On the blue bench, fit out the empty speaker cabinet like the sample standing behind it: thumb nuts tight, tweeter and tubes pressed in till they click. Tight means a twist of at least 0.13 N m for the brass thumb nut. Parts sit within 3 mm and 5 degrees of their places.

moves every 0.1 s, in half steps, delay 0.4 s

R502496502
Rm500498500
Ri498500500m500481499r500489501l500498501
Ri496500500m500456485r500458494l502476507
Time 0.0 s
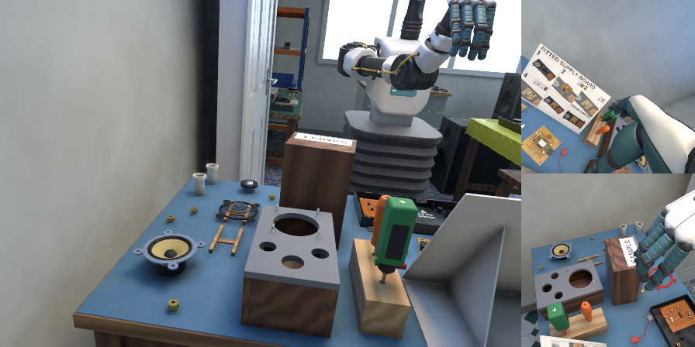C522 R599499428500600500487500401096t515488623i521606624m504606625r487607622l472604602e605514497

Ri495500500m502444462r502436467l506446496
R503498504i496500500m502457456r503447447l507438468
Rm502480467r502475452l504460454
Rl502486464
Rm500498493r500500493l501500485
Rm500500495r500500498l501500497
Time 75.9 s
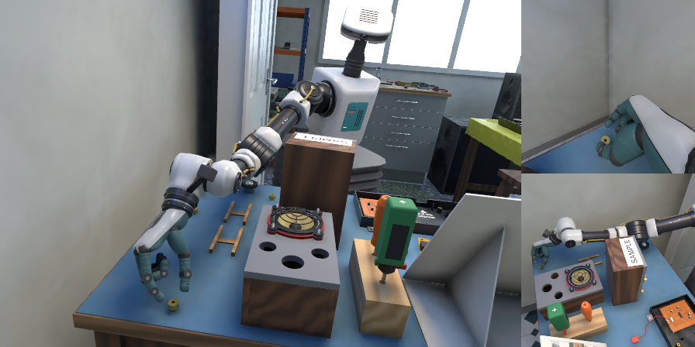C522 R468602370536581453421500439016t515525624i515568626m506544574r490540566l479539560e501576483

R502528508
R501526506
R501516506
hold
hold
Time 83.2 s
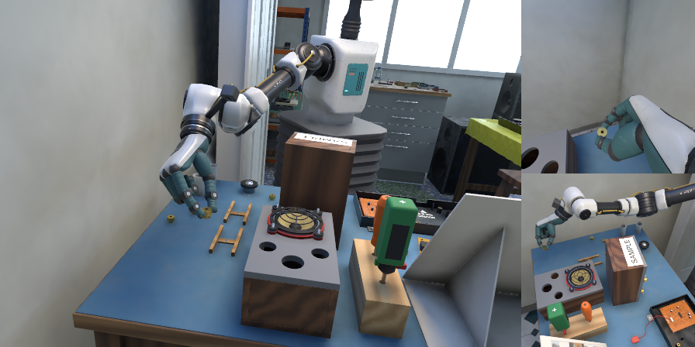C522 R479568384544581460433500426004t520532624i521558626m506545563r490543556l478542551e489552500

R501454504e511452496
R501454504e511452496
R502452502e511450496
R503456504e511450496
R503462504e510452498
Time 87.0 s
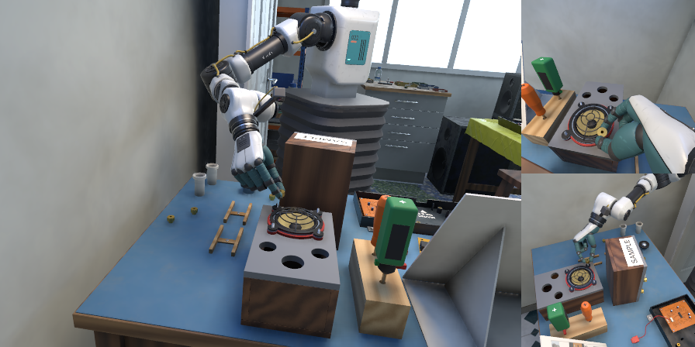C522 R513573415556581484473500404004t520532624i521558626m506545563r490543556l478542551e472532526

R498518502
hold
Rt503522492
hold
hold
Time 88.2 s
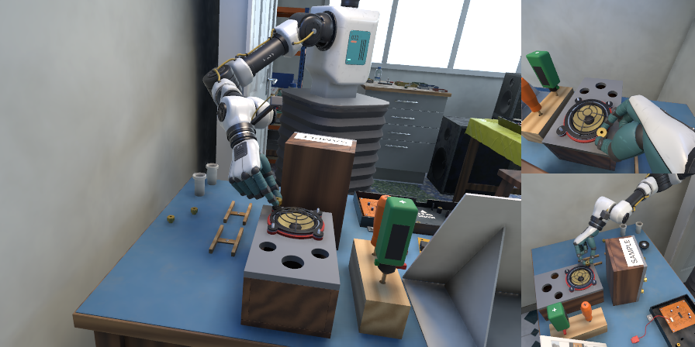C522 R512578415556581484473499404006t520531625i520558626m506545563r490543556l478542551e474535527

Ri496502500m500500506r500499507l501498506
Rt498502500i497500500m500499505r500499505
Rt498501500m500499504r500499505l500500503
R502492502i499500500m500500503r500500502l500500502
R502484502i499500500r500500502
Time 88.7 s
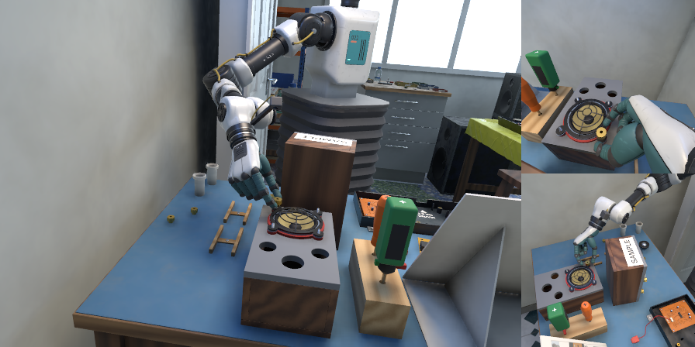C522 R511578415556581484473500404019t518523624i519569625m506544568r490542559l478541554e474535527

R502468502
R502454502
R502448502
R502452502
R502464502
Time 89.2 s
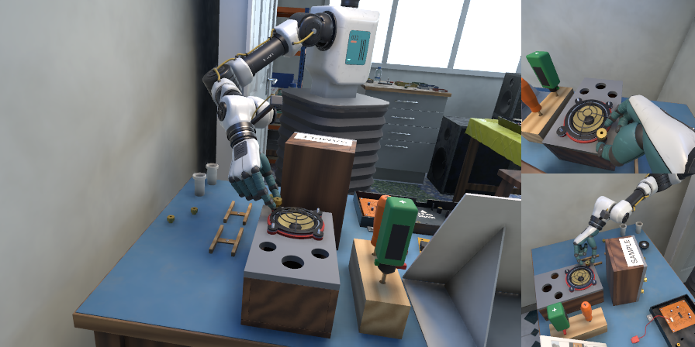C522 R511577415556581484473500404017t515524624i516569626m507544574r490541566l478540559e474535527

R503480504
hold
hold
hold
R502496498501492504500t500495500i500505500
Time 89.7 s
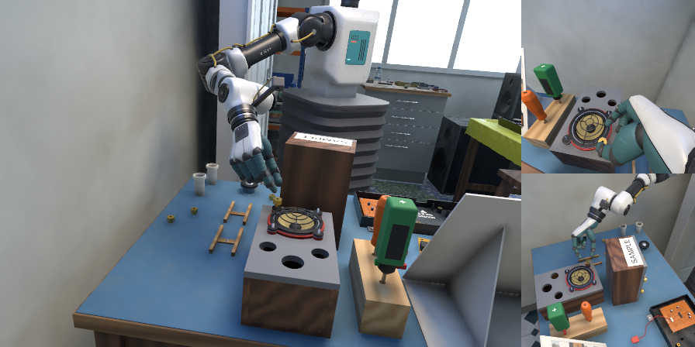C522 R511567415556581484473500404017t515524624i515569626m507544574r490541566l478539559e469526525

R501496496501484506500t500494500i500506500
R501496496502474510500
R501498496502470512500
R503496493503466514500
R503496493501466514500
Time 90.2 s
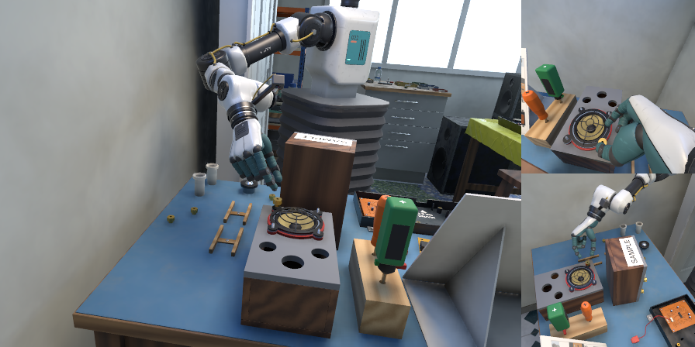C522 R511567415556582486476500403020t515522625i515571626m507544574r490541566l478539559e469525525

R503496495501466514500
R504496497499468515500
R504496497498470513500
R504496497498476509500
R504496499499486504500
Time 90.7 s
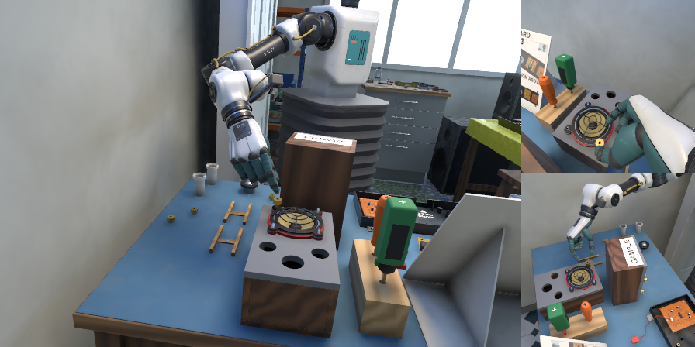C522 R511567414549587501501500400026t515519624i515575626m507544574r490541566l478539559e474529519

R502496502
hold
hold
hold
hold
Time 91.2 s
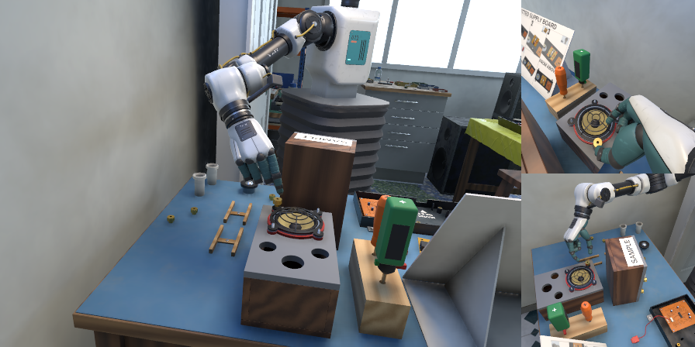C522 R512567413542590509520500402026t515519624i515575626m507544574r490541566l478539559e480532513

Rt500497501i500505501m499500505
Rt500488501i503515501m499504522
Rt500477500i504523500m498526543
Rt500474498i507521499m499551545
Rt500480498i506517498m500553529
Rm502540509
Ri502504499m502520500
hold
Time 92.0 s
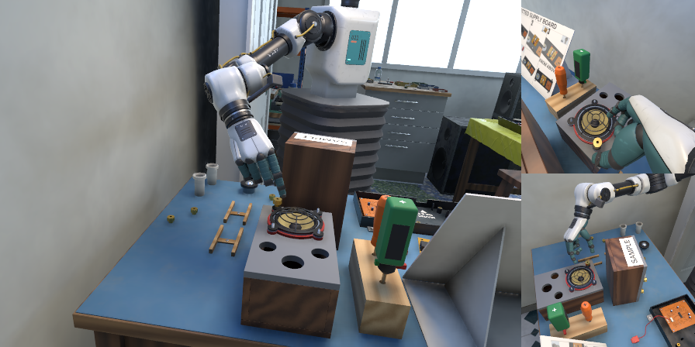C522 R511567413542590508520500402056t515503626i518593627m504555607r490541566l478539559e481532513

hold
hold
R502498502499490504500t500510501i500495501m500494500
R502498502498480509500t500516501i500488501m500488500
R507498503496470511500t500515501i500487501m500488500
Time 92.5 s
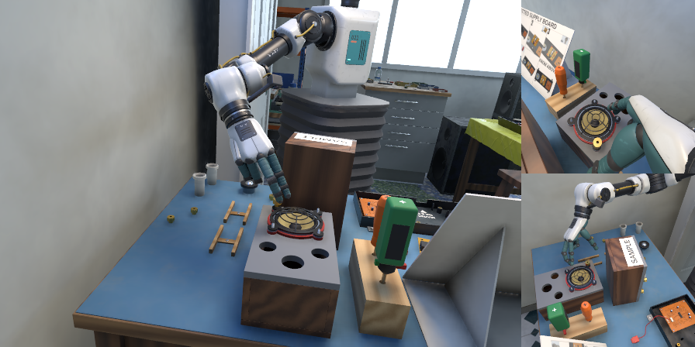C522 R511567413542590508520500402096t515488623i524606624m506606625r490541566l478539559e481532513

R507498503496466513500t500512500i500489500m500488500
R507498505495462515500t500513500i500489500m500488500
R507498505493462516500t500514500i500489500m500488500
R507498505492460514500t500514500i500489500m500488500
R507498505492462512500t500511500i500489500m500488500
R507500505492462512500t500509500i500488500m500488500
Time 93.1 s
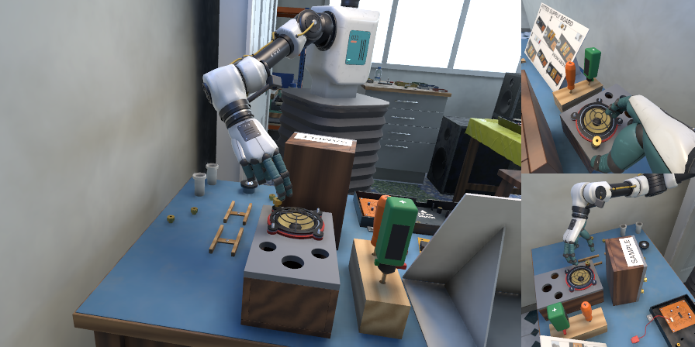C522 R512568413534593513536500407073t515505624i523592626m506594625r490541566l478539559e485532509

R505500505490462512500t500507500i500488500m500488500
R505500505490462512500t501504499i500497499m500497499r500500499l501500500
R505498507488462511500t502520494i499490497m500491497r500500497l501500498
R505500507488462511500t501505499i500496499m500497499r500500499l501500500
R505502507487462509500t502518494i499488497m500489497r500500498l500500499
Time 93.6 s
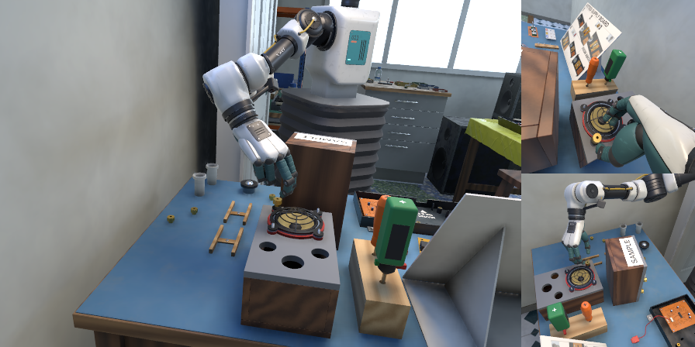C522 R512569414519597516564500423037t515523624i523575626m506575625r490541566l478539559e492532503

R505502507487462509500t499490503i501502502m500501502r500500502l500500502
R506502509487462507500t500505499i500498500m500497500r500499500l500499500
R504504509485462507500t498487504i501506502m500505503r500500502l500500501
R503508507487464505500m500503501
R503510506491474504500
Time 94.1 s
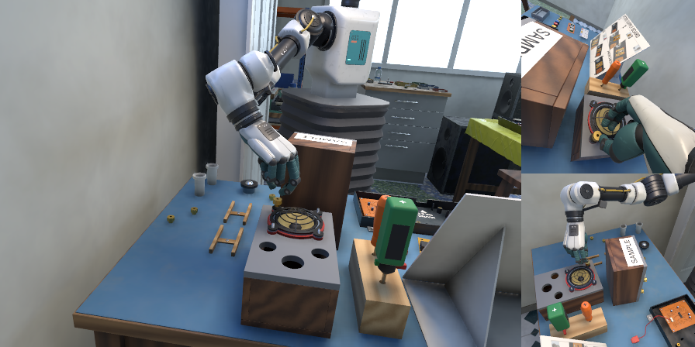C522 R513570414506599510585500447012t516537622i523563624m506564623r490540565l479539558e498531498

R503508506
R501504506498496500500
hold
hold
hold
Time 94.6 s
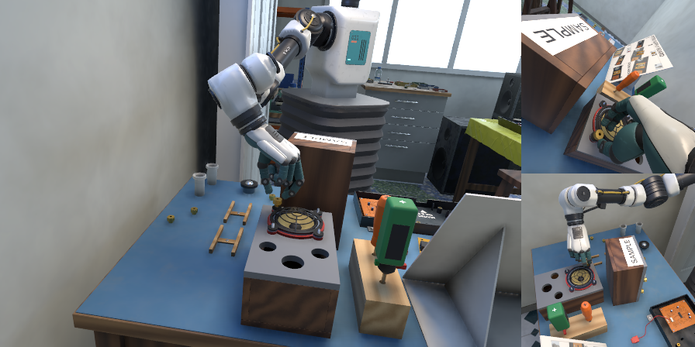C522 R513572415500600501596500473022t515528624i524566625m506566625r490540566l478539559e501531496

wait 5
R501504506
R501512506
R503518506
R503514506
R503508506
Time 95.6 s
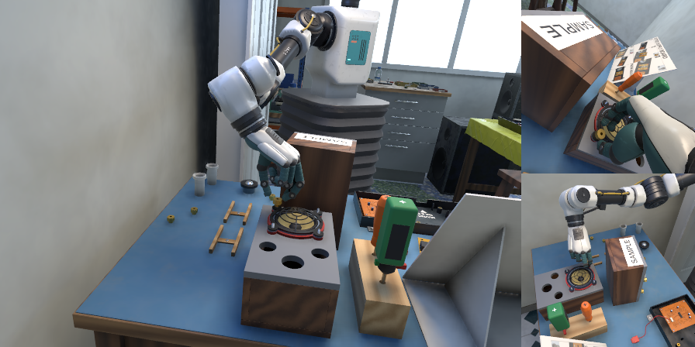C522 R513573415500600500597500475024t514527624i524566625m506566625r490540566l478539559e501531496

hold
hold
hold
R500496502500502500500t501506500i500495500m500495500
R500496502500510500500
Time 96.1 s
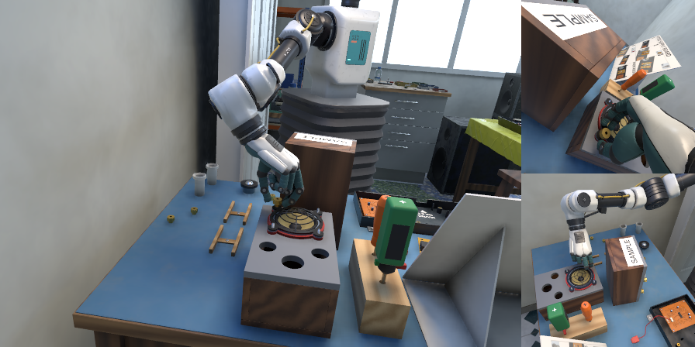C522 R514577415500600500597500475024t514527624i524566625m506566625r490540566l478539559e502532497

R500496502500536502500i500495500m500495500
R499496504500566502500t500505498m500498499
R501496506498584500500t501517495i499492498m500493497r500500497l501500498
R503494507498590498500t502520493i498490497m499491496
R505494505498592498500t502516494i498490496r500500497l501500497
R505496503500594498500t503516494i498489496m499491496r500500497
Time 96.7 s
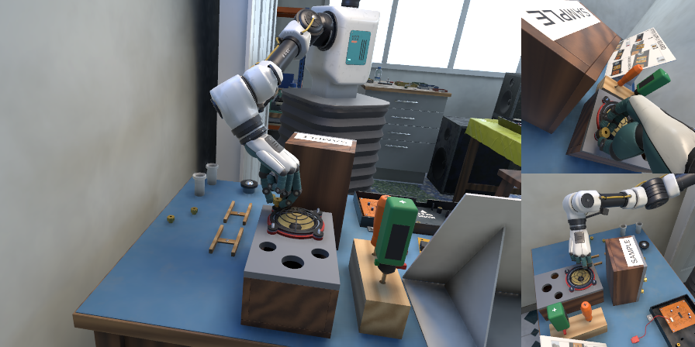C522 R513577415499600501592501461014t515533625i524561625m506561625r490540566l478539559e500534499

R507496503500596500500r500500497l501500498
R504494501500596500500r500500497l500500498
R504494501498576500500m500492497r500500497l500500498
R504494501498542500500t503515495i498491497m500493497l500500498
R502494502500514500500t503514495i498492497r500501497l500501498
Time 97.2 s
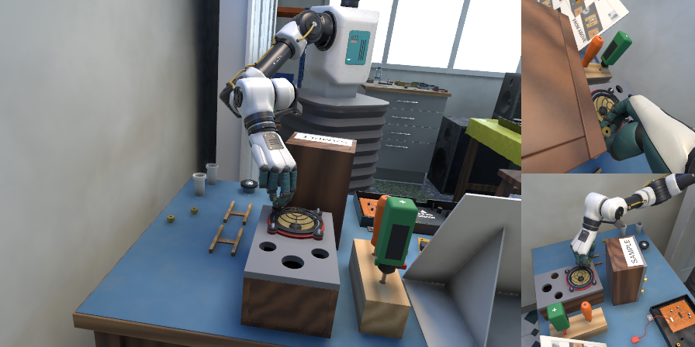C522 R513577416500600500542500409008t514537623i524560625m505559624r490540562l479539556e488542514

Rt503513496i498493498m500494498l500501498
Rt503509497i498494498m501496498r500501498l500501498
Rt502506498i499495498m501497499r500501498
Ri499495498m501498499l500501499
Rt501505499i499496499m500498499r499501499
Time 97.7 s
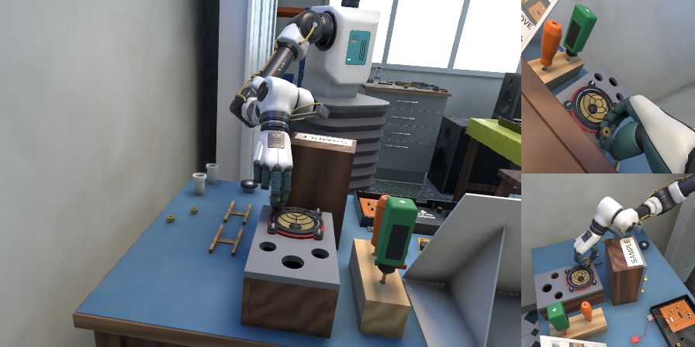C522 R514577416500600500501500400008t515536624i524560625m505559624r490541558l479540553e496550517

R504494501t501506498r499502499
Rt501508498i499495499m500497499
hold
Rt502509497
Rt502510497i499494498m500496498
Rt501507498i499496499m500497499
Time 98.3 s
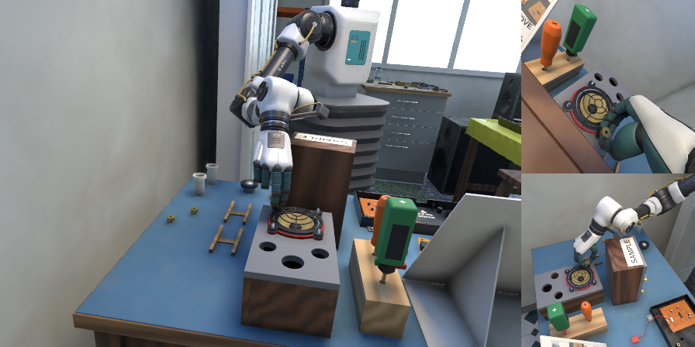C522 R514577416500600500501500400010t515535624i524560625m506559625r490543556l478541551e496549516

R502496502500498500500t500502500i500499500m500499500
R502496502500488500500t500498500i500502500m500501500
R502496502500454500500t500497500i500504500m500504500
R500496502500422500500t500497500
R498496502500404500500
R498496502500404500500
R498496500500404500500r500498504l500499502
R500496500500406500500t500499500r500499503l501498505
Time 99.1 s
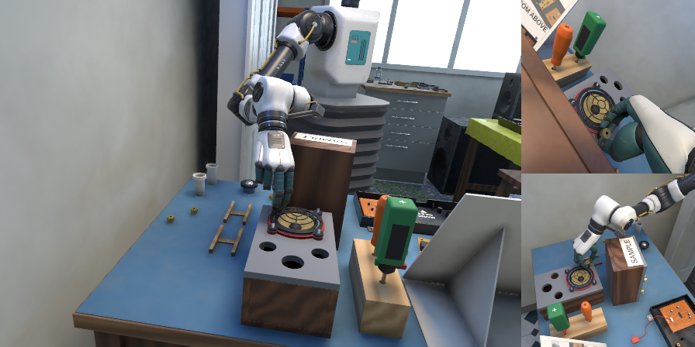C522 R514577416500600500519500402015t515532624i524563626m506562625r490543556l478542551e494548516

R502496500500410500500r500498507l500499504
R502496502500416500500r500500504
R502494502500424500500r500499503l501498503
R503494504500448500500r500500502l501499503
Rr500500502l501499503
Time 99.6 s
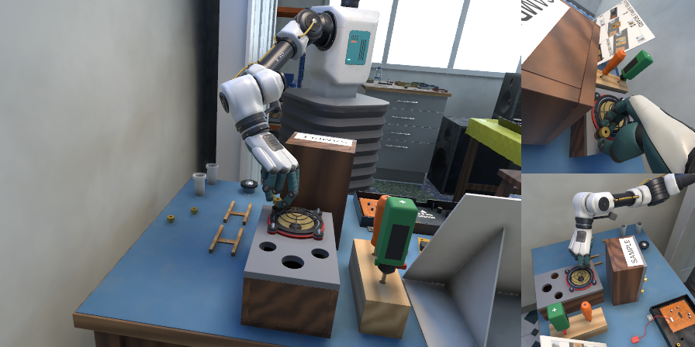C522 R513577415499600500582501443018t515531624i524564626m506563625r490542559l478540554e492538508

Rr500500502
Rr500500502l500500502
hold
Rr500499501
R503496504500500500500
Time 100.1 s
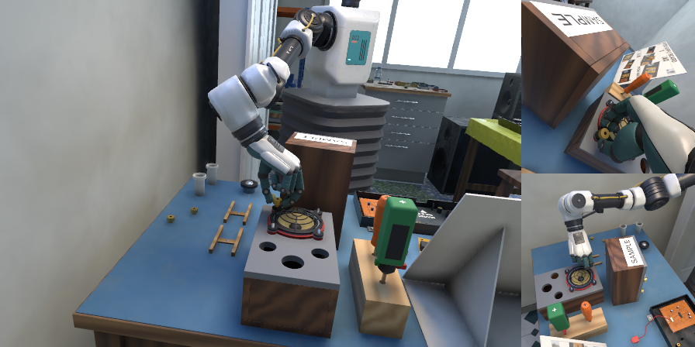C522 R514577415500600500599500484018t515530624i524564626m506563625r490541564l479539558e505530493

R501498504
hold
R501496506
hold
hold
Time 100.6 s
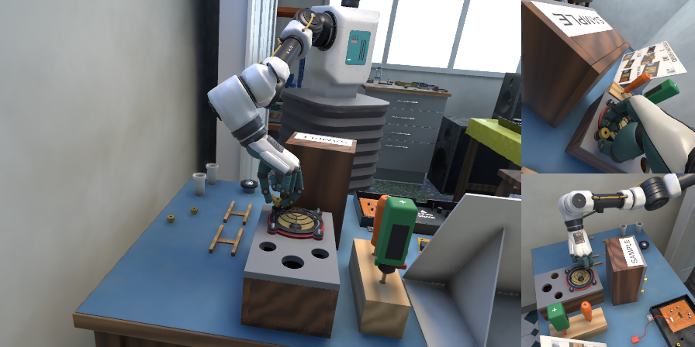C522 R514577415500600500599500484018t515530624i524564626m506563625r490540566l478539560e505530493

R501496504
Rt501503499i500497499m500499499
R501496504500502500500t502518494i499490497m500492497r500500498l501501498
R501496504500518500500t501505499i500497499m500498500r501500500l501500500
R501496504498544500500t502520493i498490497m499491497r500500498l501501498
R501496506498568500500t505534483i497482493m499485493r500500497l500500497
R501496506500582500500t505534482m499485492l501500497
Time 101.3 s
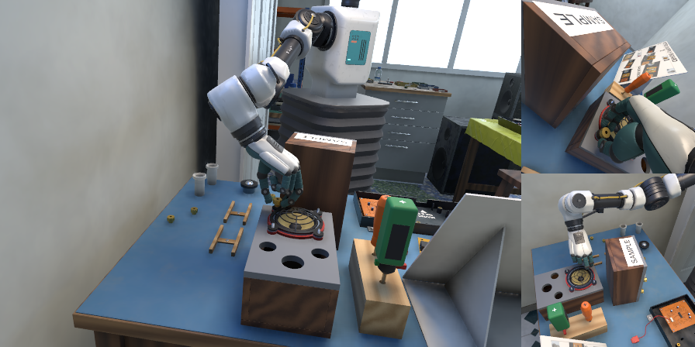C522 R513577415500600500599500484018t515531624i524564625m506563625r490540566l478539560e505530494

R505496505500590500500t506529486i497483493m500488494r500500497l501500497
R507494505500594498500t507526488m500489495r500500497l501501498
R509494504498596498500t508525489i496483494m500491496l500500498
R507494505498596498500t508521492i497487496m499493497r500500497l500500498
R509494504498600500500t507516494i497489497m499495498l500500498
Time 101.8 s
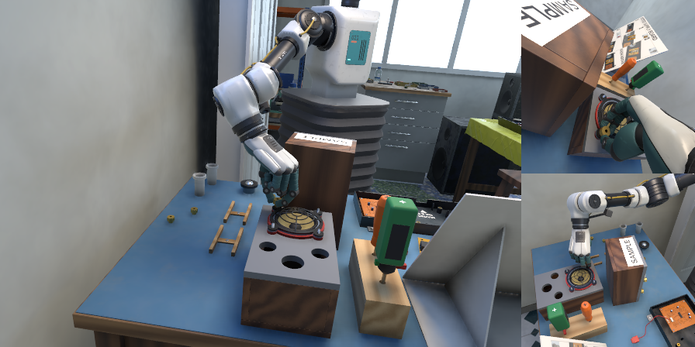C522 R513577415499600500585501448006t513538622i525561625m506557623r490540563l479539557e494537505

R509494502498588500500t507512496i497492497m500497499r500501497l500501498
R506496501500554500500t506507498i498493498m501499500l500501498
Rt506505499i499495498m501501500
R502496500t505504499m500501500r499501499l500501499
Rt504504499m500501500r499502499
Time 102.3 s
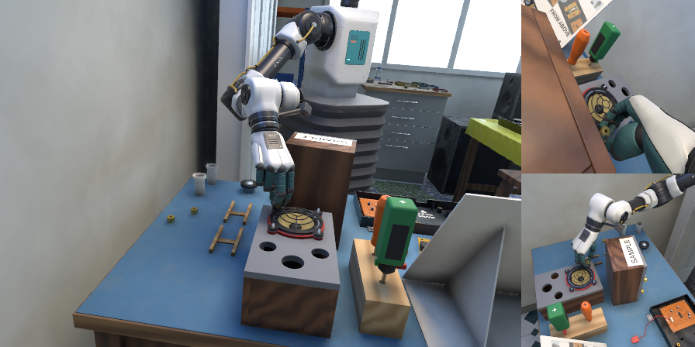C522 R513577416500600500524500403006t513538623i525561625m505557623r490540559l479540553e491545516

Rt503504499r500501500
R502496500500498502500t501502500i499498500
R502496500500492502500t500499500i500501500r501499500l500499500
R502496500500462502500t500497500i500503500m500503500r500499500
R500496500500428500500i500503500
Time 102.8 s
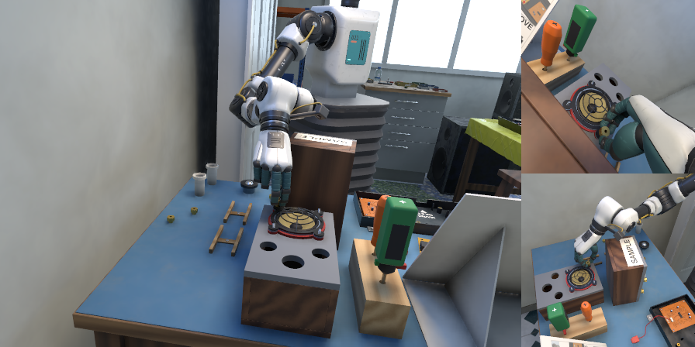C522 R514577416500600500501500400009t515535624i524561625m506558624r490541556l478541551e496549517

R498496502500406500500
R498496502500402500500
R498496500500402500500t500499500m500501501r500499504l501499503
R500496500500404500500
R500496500500408498500t500499500m500501501l501499503
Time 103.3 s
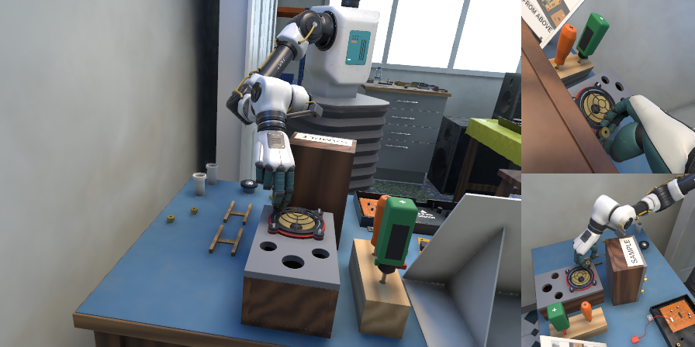C522 R514577416499600500523500403015t514532624i524564625m506561624r490541556l478541551e492546516

R502496500500414500500i500499500r500500502
R502496502500422500500l500500501
R505494503500444500500
R503494506500472500500
Rr500500502l500500502
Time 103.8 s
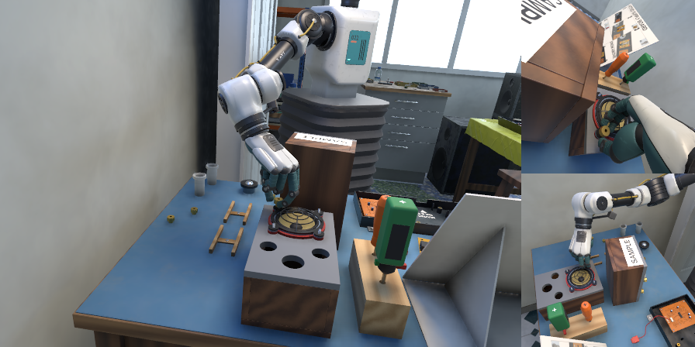C522 R513577415499600500585501447017t514531624i524565626m506562625r490540560l479539554e494537505

Rt500499501m500501500
Rr500500502l500500503
R501496504500500500500r500500502
Rt501504500i500496500m500497500r500500503l501500503
R503496504500502500500t501509498i499495499m500497499l501500501
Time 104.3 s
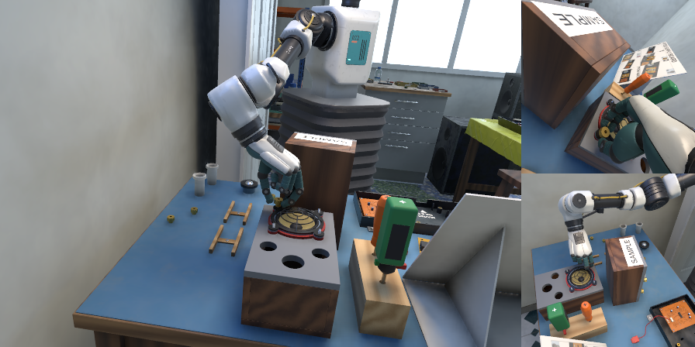C522 R514577415500600500599500484017t514531624i524564626m506563625r490540562l478539555e505530494

R501496504500506500500t503522492i498489496m500491496r500501499l501500499
R499498504500528502500t504530486i497485494m500486493r500500497l500500497
R499496504498554502500t503523490i498488495m500490496l501500497
R501496504498574500500t501515495i498490497m500494498r500500497
R501496504498586500500t502517493i498488496m499493497r500500497l501501498
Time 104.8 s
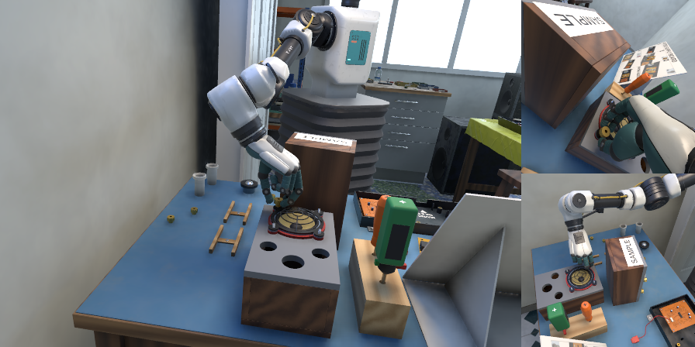C522 R514577415500600500599500483013t515533624i524562626m506561625r491540565l479539559e505530494

R503496504500592498500t502518493m499492497l500500498
R503496504498596498500t502517493r499500497l500500498
R505496503498596498500t502513495i498491497m500494498l500500498
R504496501500598500500t501508497i498494498m500497499r500501497l500500498
R504496501500598500500t502509497i498493498r500501498l500501498
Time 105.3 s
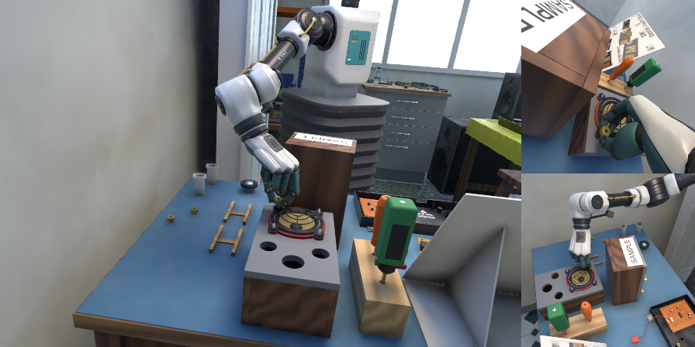C522 R513577416499600500582501443008t515537623i524561625m506559624r491540561l480539556e493537506

R502494500500574500500t502511497r500501498
R502494502500538500500t502513496m500496498r499501499l500501499
Rt502511496i498494498m500497498l500501499
Rr500501499
R500496500t502506498i499497499m500499500r500502499l500501499
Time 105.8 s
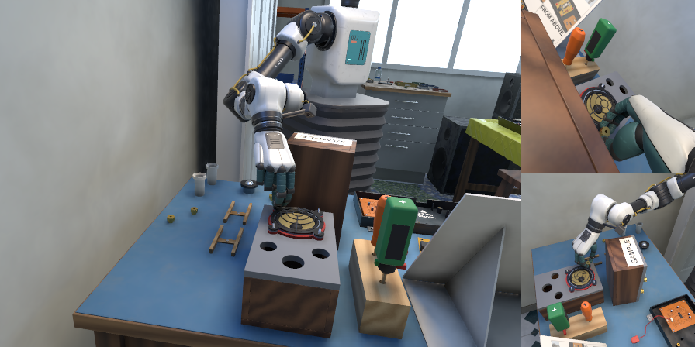C522 R514577416500600500518500402009t515536623i524560625m506559624r490540558l479540553e492547516

Rt502509497i499495498m500498499
Rt503513496i499493498m500496499
Rt502509498i499496499m500497499
R500496502500498500500t500501500i500499500m500499500r500499500
R500496502500482500500t500498500i500502500m500502500
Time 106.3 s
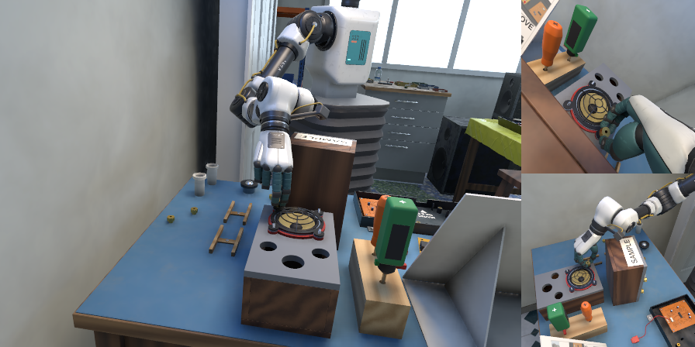C522 R514577416500600500501500400009t514535623i524560625m506559624r490542556l478541551e496549516

R500496502500448502500t500498500i500503500m500503500
R498496502500418500500
R498496502500404500500
R500496500500402498500
R500496500500404500500
R500496500500406500500
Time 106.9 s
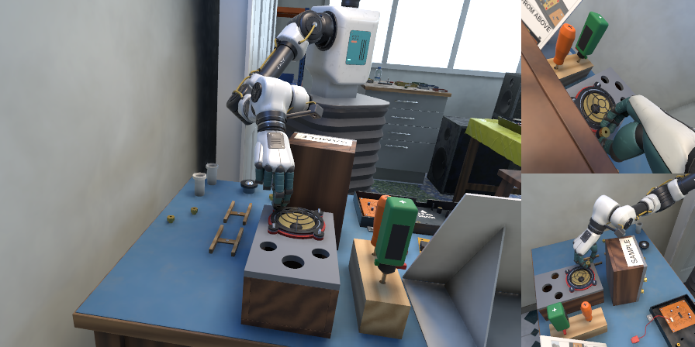C522 R514577416499600500521501402014t515533624i524562625m506561624r490542556l478542551e493547516

R502496502500410500500
R502496502500416498500i499498500
R503494504500428498500i499498500
R503494504500454500500
Ri500498499
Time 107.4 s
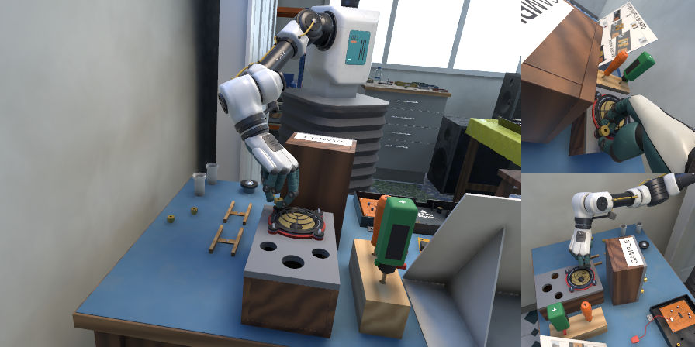C522 R513577415499600500584501446015t515533624i524564626m506562624r490542556l478542551e492538507

hold
hold
hold
hold
R501496504
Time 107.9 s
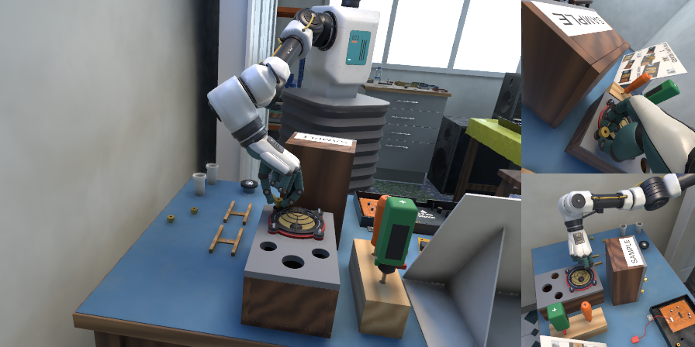C522 R514577415500600500599500484015t515533624i523563625m506562624r490542556l478542551e505530493

R499496504
hold
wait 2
R501496504500502500500t500499500i500499500m500502501r500498510l501497509
R501496506498508500500t501510497i499495498m500497499r500499509l501497508
R499496506498534500500t503525490i498487496m499489496r500500505l501499505
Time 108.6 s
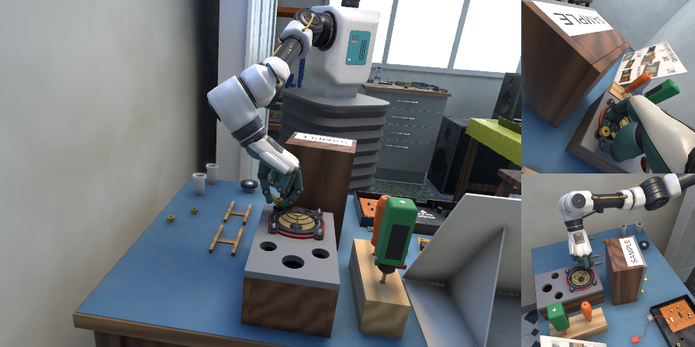C522 R513577415500600500599500484015t515533624i524564625m506562624r490542556l478542551e505530493

R499496506500560500500t505538480i497480492m499482491r500501498l500501498
R499496506500578500500t506537479i497478491m499482491l501500497
R503494506500588500500t507533481i496476490m500487493r500500497l501500498
R507494505498592500500t507529485i495478492m500489495r500500497l500501498
R509494504498596498500t508523488i494482493m501501501l500500498
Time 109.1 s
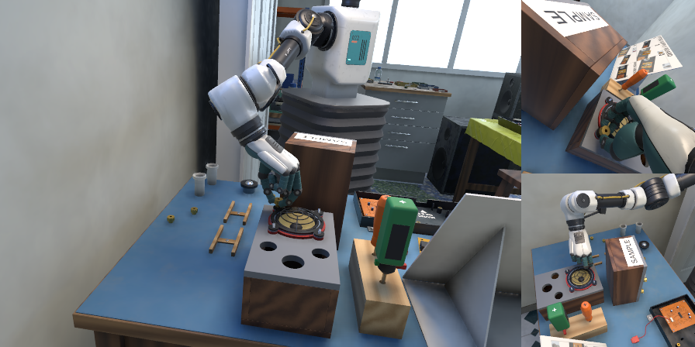C522 R513577415499600500596501471008t514538622i524563625m506559624r490541564l479539558e502532496

R509494502498596498500t509516493i495485495m501505503r500501497l500500498
R508496500498598500500t508509497i497488496m501509504r500501497l500501498
R508494498500596500500t507504499i497490497m501512505l500501498
R507494497500566500500t507501500i497492498m501514506
R507496497500532500500t506500500i497493498r499501499l500501499
